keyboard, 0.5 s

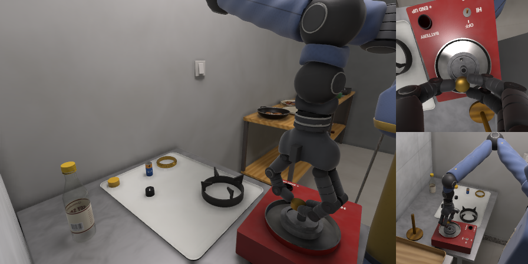R 214 303 370, 1 100 -1, 58 -1 -82, 20, tips 0 -24 158, 15 19 160, -15 19 160. Base. Camera 446, 0 33 94, 100 1 0

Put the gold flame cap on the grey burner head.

> d2 f1 s1 x15 index 0 -1 -1 middle 0 -1 0
